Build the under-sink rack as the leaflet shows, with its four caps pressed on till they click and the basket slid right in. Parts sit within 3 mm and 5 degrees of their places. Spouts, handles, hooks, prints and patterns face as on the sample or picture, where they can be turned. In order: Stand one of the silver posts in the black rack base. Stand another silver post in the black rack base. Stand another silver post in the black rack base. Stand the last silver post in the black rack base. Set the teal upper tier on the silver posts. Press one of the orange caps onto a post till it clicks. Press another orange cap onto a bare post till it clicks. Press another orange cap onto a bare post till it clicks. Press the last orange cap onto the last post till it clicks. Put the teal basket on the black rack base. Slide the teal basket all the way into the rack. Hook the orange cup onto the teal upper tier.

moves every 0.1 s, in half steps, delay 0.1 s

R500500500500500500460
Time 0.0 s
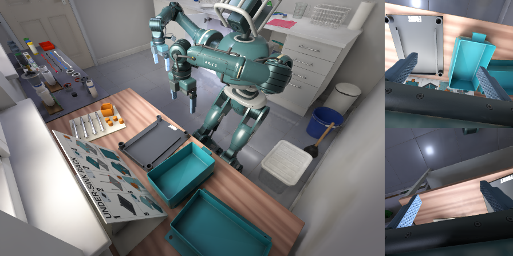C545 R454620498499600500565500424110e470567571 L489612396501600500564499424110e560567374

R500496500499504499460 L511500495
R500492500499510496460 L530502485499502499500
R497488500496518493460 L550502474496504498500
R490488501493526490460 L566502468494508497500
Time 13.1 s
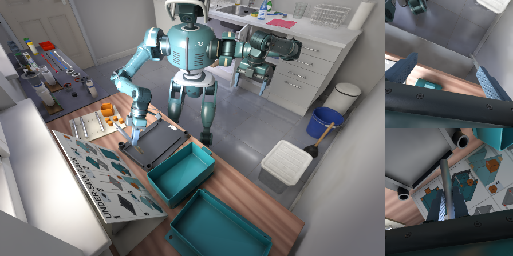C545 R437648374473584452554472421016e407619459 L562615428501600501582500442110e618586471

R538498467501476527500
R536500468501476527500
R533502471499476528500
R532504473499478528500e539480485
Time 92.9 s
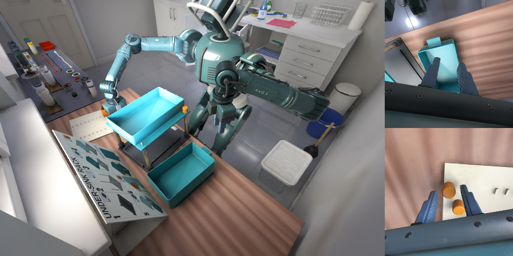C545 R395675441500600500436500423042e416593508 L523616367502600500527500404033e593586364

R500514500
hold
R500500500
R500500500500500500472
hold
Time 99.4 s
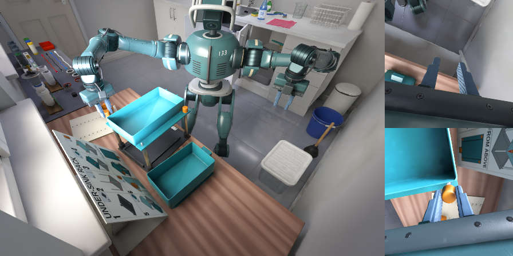C545 R408623395499600500440499420025e400573470 L591616399501600501583500444033e646586442

hold
hold
R500510500
R503522500500502500500
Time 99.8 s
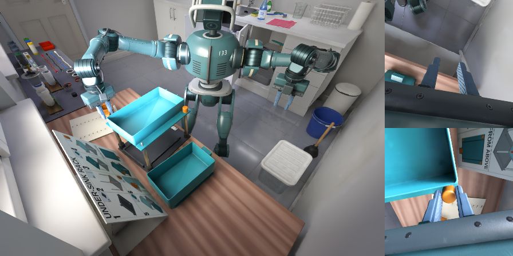C545 R408624395500600499440499420025e400574470 L591616399501600501583500444033e646586442

R501526499
R500524500
R499524501
R499526501501500501500
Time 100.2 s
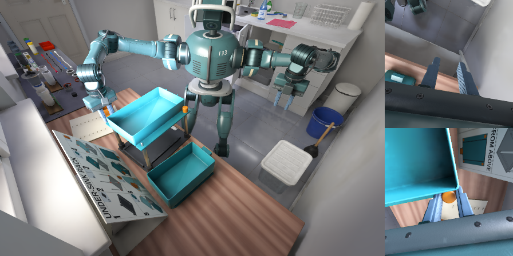C545 R409629395500600499439499421025e399575470 L591616399501600501583500444033e646586442

R497526503503500500500
R497528503
R494530503
hold
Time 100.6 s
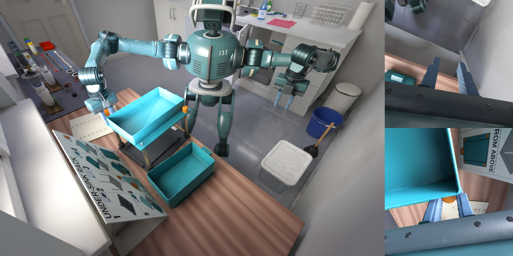C545 R409632395500600499439499421025e399577469 L591616400501600501583500444033e646586442

hold
hold
R499516501503500500500
R501504501501500501517
R501502501
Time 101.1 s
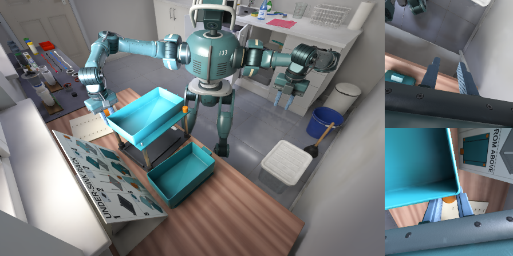C545 R409632395500600499439499421025e399577469 L591616400501600501583500444033e646587442

R500500500500500500500
hold
hold
hold
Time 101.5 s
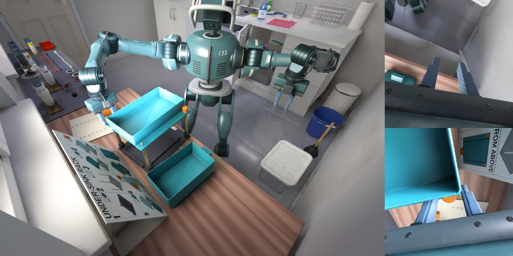C545 R409632395499600499439499421042e399577470 L591616399501600501583500444033e646587442

R500478500
R500454503
R495442518500496497500
R486448538500494497500
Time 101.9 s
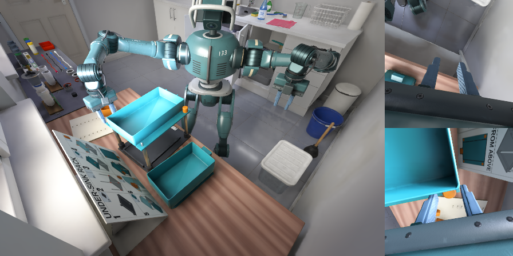C545 R409625395500600499439499420042e399575471 L591616399501600501583500444033e646586442

R473474562500492497500
R462504582502492496500
R459532588502492496500
R460548582500490497500
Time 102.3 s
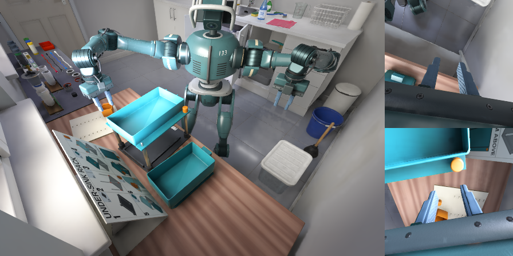C545 R403621407502600499444500417042e394578482 L591616399501600501583500444033e646586442

R461558578501490499500
R461564575501492499500
R466568571500490500500
R468572568501490501500
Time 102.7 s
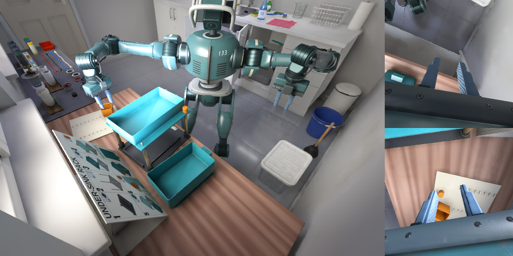C545 R393635426503600499450501413042e389595503 L591616399501600501583500444033e646586442

R469576566501488501500
R470580561500486503500
R474580554500486503500
R480576546500486503500
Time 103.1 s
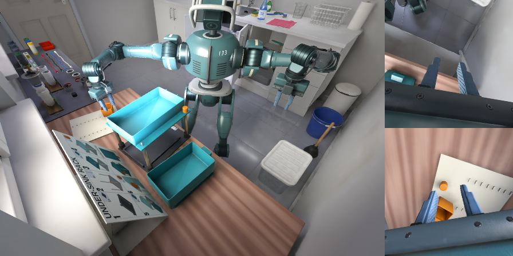C545 R387649438502600499457500409042e390604514 L591616399501600501583500444033e646586442

R485566534498488504500
R491550520498490504500
R497528508
hold
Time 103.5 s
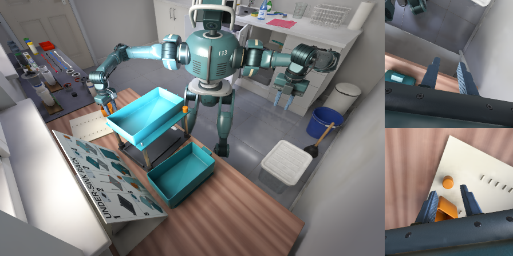C545 R384664446500600498466498406042e393610522 L591616399501600501583500444033e646586442

hold
hold
R500516500
R500534500e497486497
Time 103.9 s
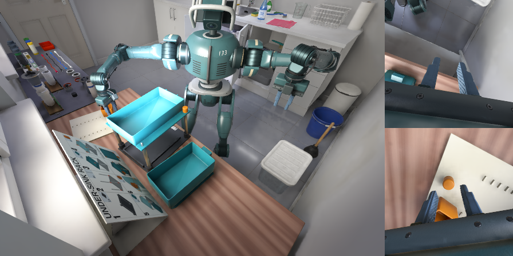C545 R384665446499600498467498406042e393610522 L591616399501600501583500444033e646586442

R501542501e496482493
R501540501
R500534500500500500500
R499528501
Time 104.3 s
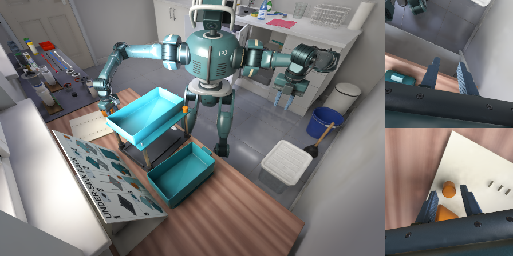C545 R384674446500600499466499406042e392607521 L591616399501600501583500444033e646587442

R500516500
hold
hold
R500500500500500500472
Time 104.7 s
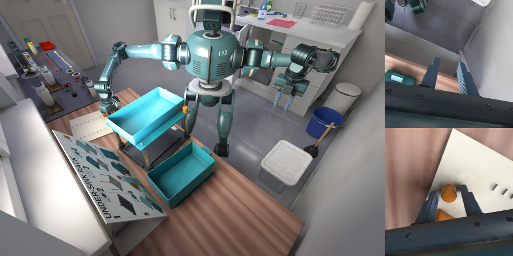C545 R384677446500600499467499406042e392606520 L591616399501600501583500444033e646587442

hold
hold
hold
hold
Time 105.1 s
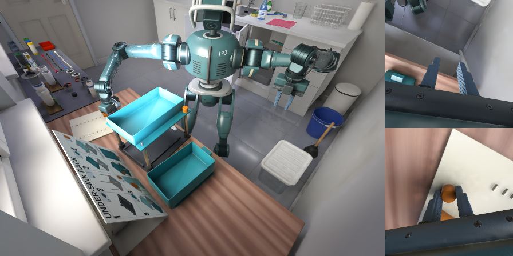C545 R384677446500600499466499406025e392606520 L591616399501600501583500444033e646587442

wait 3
R503478497
R507454490
R518436478500500497500
R529428464
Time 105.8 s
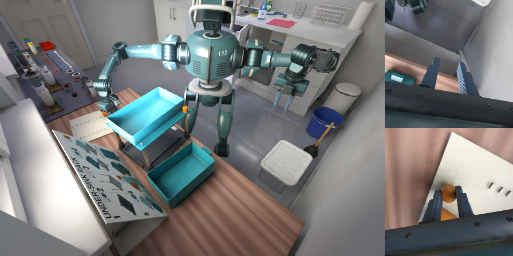C545 R385672445500600499466499406025e392606520 L591616399501600501583500444033e646587442

R535422456500502497500
R537422451499502496500
R538422450499502496500
R540420449500504497500
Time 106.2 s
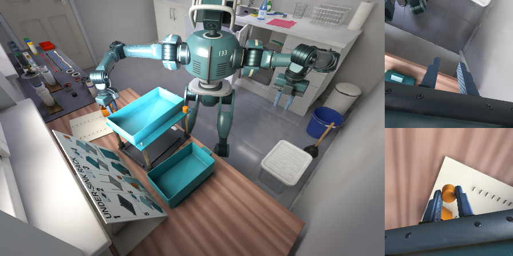C545 R392656437502600498466499406025e390603513 L591616399501600501583500444033e646587442

R540422449500504497500
R540424449500504497500
R540424449500506497500
R540424449501506499500e506452439
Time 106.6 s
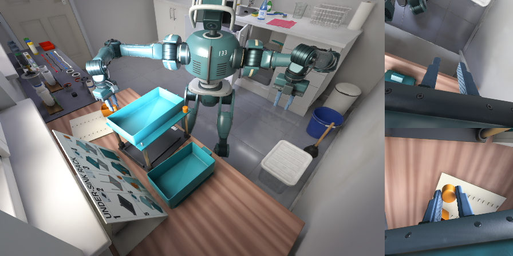C545 R402636425504600498463500407025e389594497 L591616399501600501583500444033e646587442

R540424446500506500500e510448438
R541424445499506499500e514450440
R545434443499506499500e520452434
R548438438500508500500
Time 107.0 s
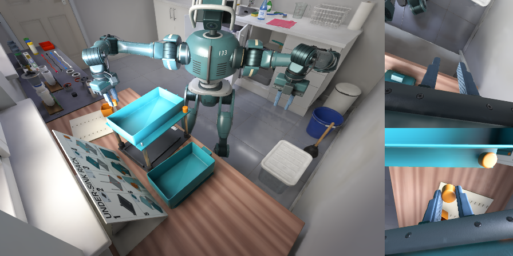C545 R409622415505600498459500409025e391585487 L591616399501600501583500444033e646586442

R551448432500508500500
R554458426500508500500
R556470425500508500500
R559476422499506501500
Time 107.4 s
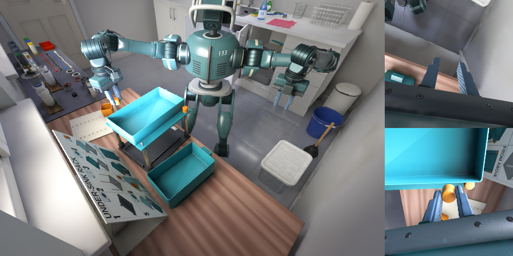C545 R421610400505600498453501412025e398576471 L591616399501600501583500444033e646587442

R560482421500508503500
R560486421500508503500
R560492421499508501500e568480430
R560500421499508501500
